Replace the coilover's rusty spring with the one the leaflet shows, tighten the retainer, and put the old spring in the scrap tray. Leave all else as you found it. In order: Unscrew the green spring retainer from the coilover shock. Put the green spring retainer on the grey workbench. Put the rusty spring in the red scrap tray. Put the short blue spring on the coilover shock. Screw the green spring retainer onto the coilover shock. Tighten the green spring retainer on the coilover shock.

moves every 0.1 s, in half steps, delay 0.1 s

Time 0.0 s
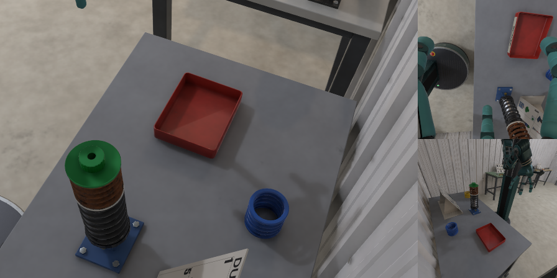C555 R456656454512599504570494429148t500416653i573542653m427542653e410622405

hold
R501498491500506500500t500506500i495497500m505497500
R502498475500516500500t500512500i490494500m510494500
R503498459500526500500t500511500i490494500m510494500
R503498447500534500500t500509500i491495500m509495500
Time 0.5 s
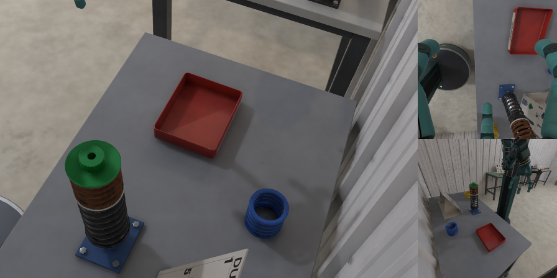C555 R456656451513599503564494423134t500425653i565537653m435537653e410624404

R505496441500538500500t500506500i491495500m509495500
R505496441498538499500t500505500i491495500m509495500
R506496444498538499500t500505500i491495500m509495500
R506496444498538499500t500507500i497498500m503498500
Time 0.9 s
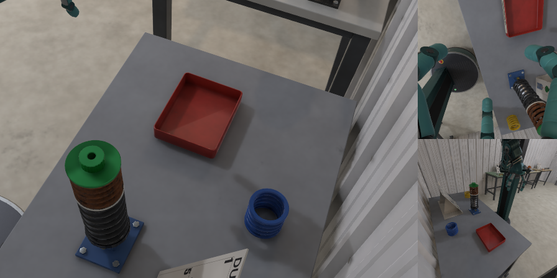C555 R457655438514599500541494409111t500434653i554531653m446531653e407630397

R504496443498538499500t500508500i497498500m503498500
R505496441499538497500t500500501i495497500m505497500
R505496441499538497500t500509500i480489498m520489498
R505496441499538497500t500501500i500500499m500500499
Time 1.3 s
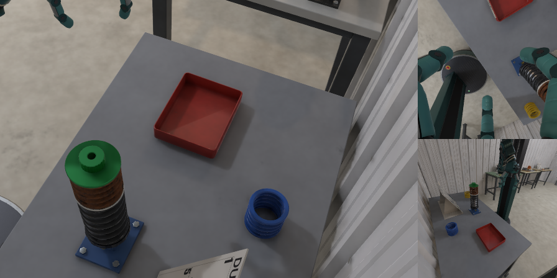C555 R459654426514599495513494401098t500439653i548528653m452528653e405635391

R506496444499538497500t500507499i497498500m503498500
R506498444499538494500t500499499i510505500m490505500
R506496444499538494500
R504496443499538494500
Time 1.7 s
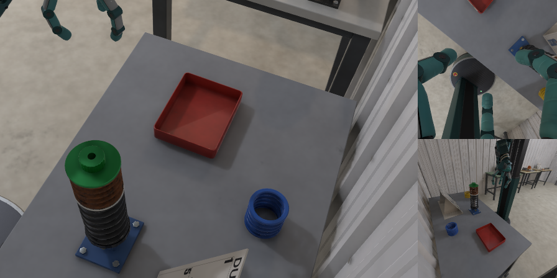C555 R460654413515598491484494401091t500445653i546527652m454527652e402639385

R505496441499538494500t500499500
R504498443501536496500
R506496444501536496500
R506496444500538493500
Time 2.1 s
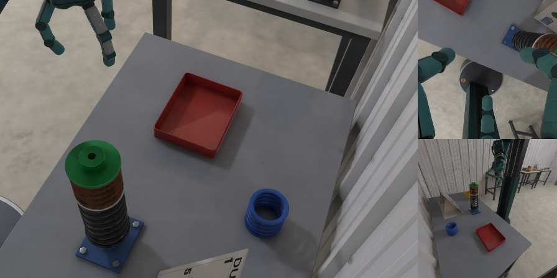C555 R461653399516598487454496411098t500443652i549529652m451529652e399642379

R505496441500538493500
R505496441500536493500
R504496443500536493500
R504496443498538492500
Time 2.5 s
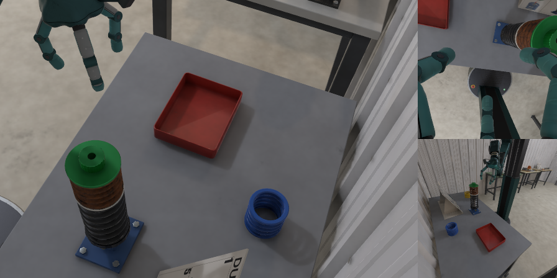C555 R462652388517597484434499425098t500443652i550529652m451529652e397644376

R506496444499538490500
R506496444501536491500
R504496443501536491500
R505496441499538490500
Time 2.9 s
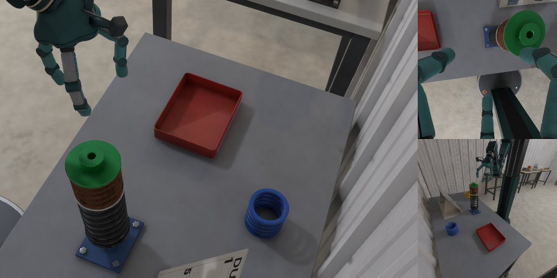C555 R463651376518596480416504446098t500443652i550529652m451529652e395646373

R506496444499536490500
R506496444499536490500
R504498443499536490500
R504498443500536488500
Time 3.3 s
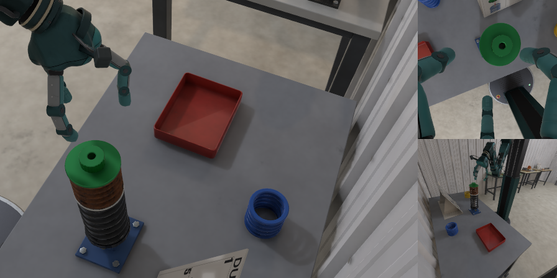C555 R464650363518595475405511471098t500443652i550529652m450529652e394647370

R505496453502530489500
R504496464500522493500
R503498478498514496500
R501500491499506497500
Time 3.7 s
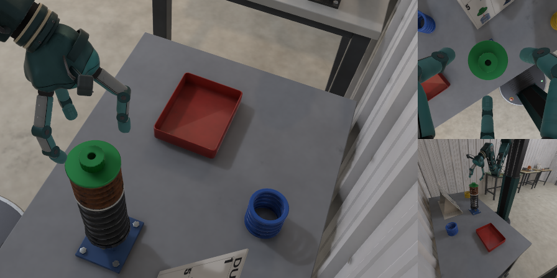C555 R465649354519594472402517491098t500443652i550529652m450529652e393647368

hold
hold
hold
R499500497
B500500501
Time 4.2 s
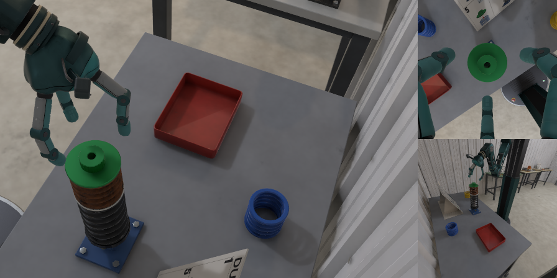C555 R465649353520594472402518492098t500443652i550529652m450529652e392647368

B500500502
B500500504
R499500497500502500500 B500500505
R499500494 B500500506
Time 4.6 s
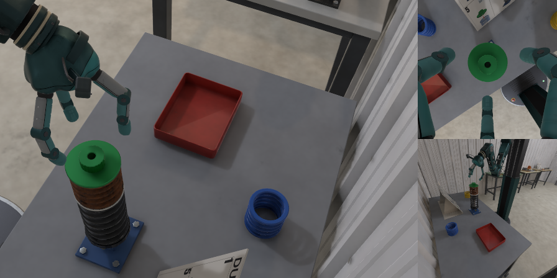C555 R465649354520594472402518492098t500443652i550529652m450529652e392647368

R500500493 B500500506
R498500492500502500500 B500500507
R498500489 B500500507
R499500487500504500500 B500500508
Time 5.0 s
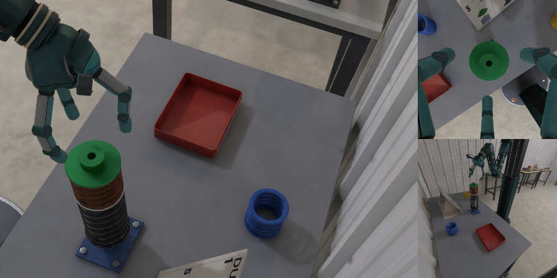C555 R466649355520594472402518492098t500443652i550529652m450529652e393647368

R497500486 B500500509
R497500486500504500500 B500500510
R498500484 B500500511
R498500482499504502500 B500500512
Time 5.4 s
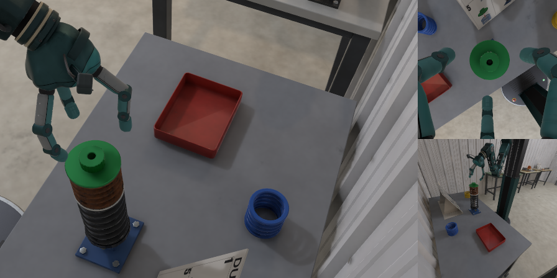C555 R466650355520594472402518491098t500443652i550529652m450529652e393647369

R498500482500504500500 B500500513
R497500479500504500500 B500500513
R495500478500504500500 B500500514
R496500476500506500500 B500500514
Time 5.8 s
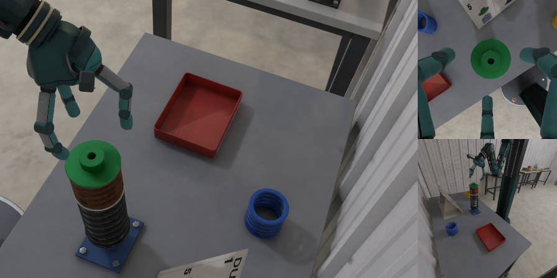C555 R466650356520594472402518490098t500443652i550529652m450529652e393647370

R496500476500506500500 B500500515
R498500475500506500500 B500500516
R496500473500506500500 B500500517
R496500473500506500500 B500500518
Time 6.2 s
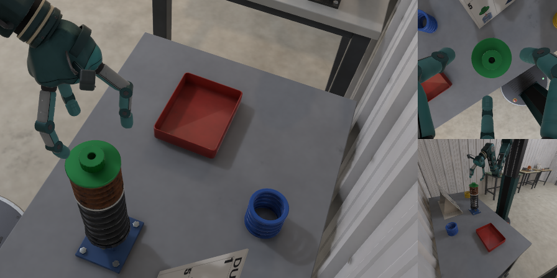C555 R466650357520594472402518490098t500443652i550529652m450529652e393647370

R495500471500506500500 B500500518
R495498468500506500500 B500500519
R495498468500508500500 B500500519
R496500466500508500500 B500500520
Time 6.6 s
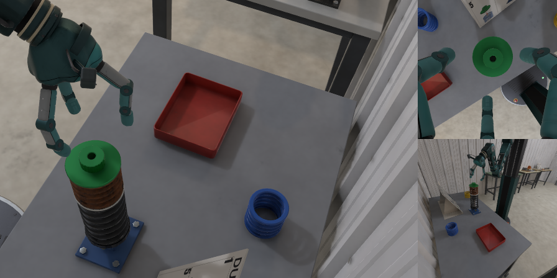C555 R466649357520594473402518489098t500443652i550529652m450529652e393648371

R496500466498508499500 B500500520
R494500465498508499500 B500500521
R495500463500508500500 B500500522
R495500463499508502500 B500500522
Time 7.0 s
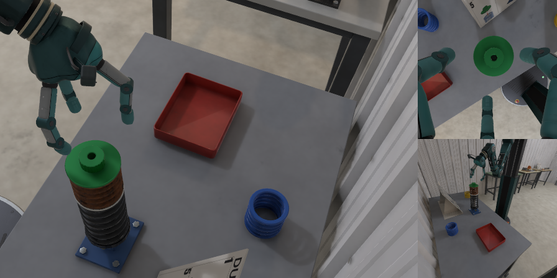C555 R466650358521594473402518489098t500443652i550529652m450529652e393648372

R495500461499508502500 B500500522
R495500461500508500500 B500500523
R495500461500508500500 B500500523
R495500461500508500500 B500500523
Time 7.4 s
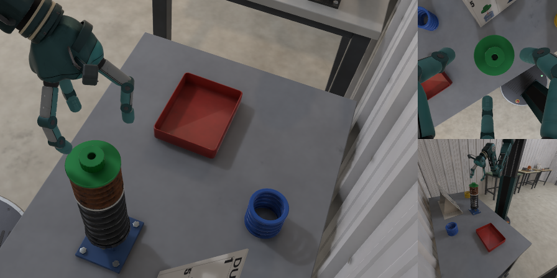C555 R466650359520594473402518488098t500443652i550529652m450529652e393648373

R494500458500510500500 B500500524
R494500458500510500500 B500500525
R494500458500510500500 B500500525
R494500458498510499500 B500500524
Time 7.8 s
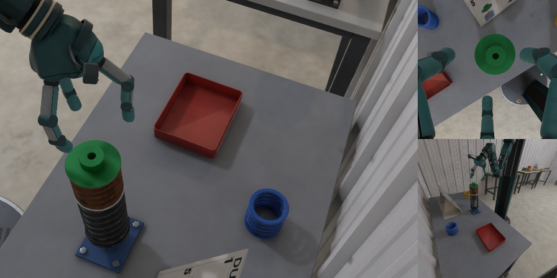C555 R466650359520594473402518488098t500443652i550529652m450529652e393648374

R494498455498510499500 B500500525
R494500455500510500500 B500500525
R495500456500510500500 B500500525
R494500455500510500500 B500500525
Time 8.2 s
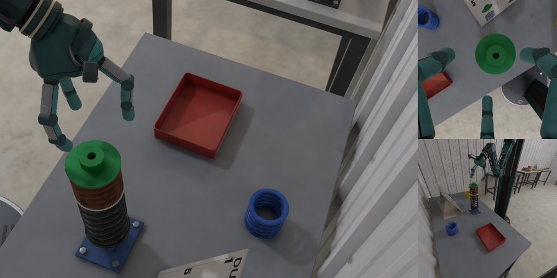C555 R466650359521594473402518488098t500443652i550529652m450529652e393648375

R494500455500510500500 B500500526
R494500455500510500500 B500500526
R494500455499510502500 B500500526
R495500453499510502500 B500500526
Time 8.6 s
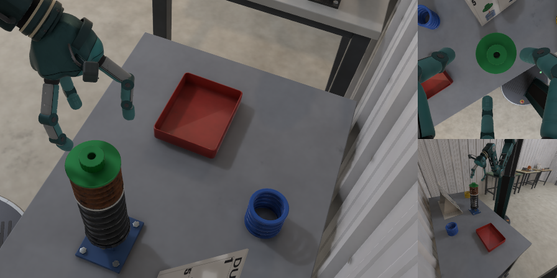C555 R466650360520594473402518488098t500443652i550529652m450529652e393647376

R495500453500510500500 B500500526
R495500453498510499500 B500500525
R495498453498510499500 B500500525
R495500453500510500500 B500500525
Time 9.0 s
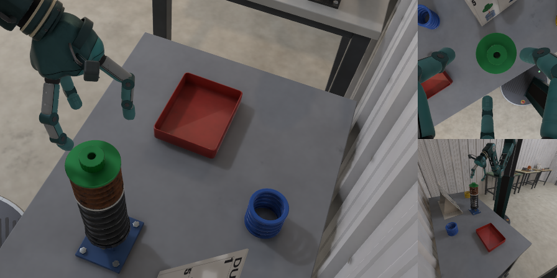C555 R466650360521594473402518488098t500443652i550529652m450529652e393647377

R494500455500510500500 B500500526
R494500455500510500500 B500500525
R495500456500510500500 B500500525
R495500456500510500500 B500500525
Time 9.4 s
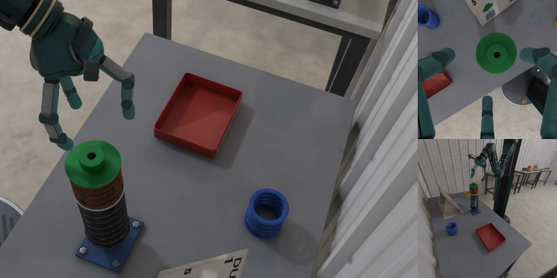C555 R466650360521594473402518488098t500443652i550529652m450529652e393647377

R494498455500510500500 B500500525
R494498455498510499500 B500500524
R494500455498510499500 B500500523
R495500456500510500500 B500500523
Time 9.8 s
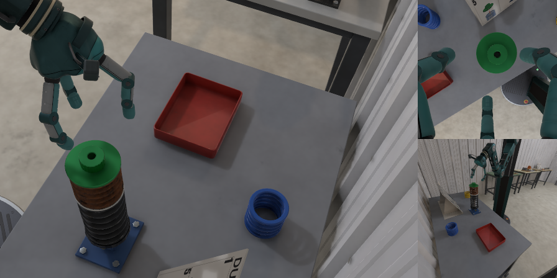C555 R466650360521594473402518488098t500443652i550529652m450529652e392647378

R495500456500508500500 B500500523
R496500459499508502500 B500500523
R495500461499510502500 B500500522
R495500461500510500500 B500500522
